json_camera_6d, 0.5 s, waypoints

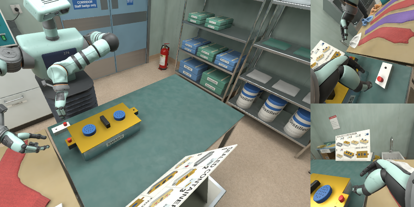R -400 140 592, 59 13 79, 60 59 -55, 20, tips 13 17 105, 13 62 105, 5 37 62. L -436 54 787, -6 76 65, -26 -64 72, 18, tips 13 -18 105, 13 -60 106, 5 -37 63. Base. Camera 1517, 6 -76 -65
{"right": {"position": [-0.400, 0.140, 0.592], "rotation": [0.540, -0.798, -0.268, 0.597, 0.588, -0.546], "gripper": 0.020, "thumb": [0.013, 0.017, 0.105], "index": [0.013, 0.062, 0.105], "middle": [0.005, 0.037, 0.062]}, "left": {"position": [-0.436, 0.054, 0.787], "rotation": [-0.963, 0.123, -0.238, -0.260, -0.641, 0.722], "gripper": 0.018, "thumb": [0.013, -0.018, 0.105], "index": [0.013, -0.060, 0.106], "middle": [0.005, -0.037, 0.063]}, "base": [0.000, 0.000, 0.000]}

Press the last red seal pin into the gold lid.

{"right": {"position": [-0.399, 0.139, 0.592], "rotation": [0.537, -0.797, -0.275, 0.597, 0.590, -0.543], "gripper": 0.020, "thumb": [0.013, 0.016, 0.104], "index": [0.013, 0.061, 0.106], "middle": [0.005, 0.036, 0.061]}, "left": {"position": [-0.451, 0.065, 0.795], "rotation": [-0.968, 0.110, -0.227, -0.244, -0.633, 0.734], "gripper": 0.017, "thumb": [0.013, -0.019, 0.105], "index": [0.013, -0.060, 0.105], "middle": [0.005, -0.036, 0.063]}, "base": [-0.001, 0.000, 0.000]}
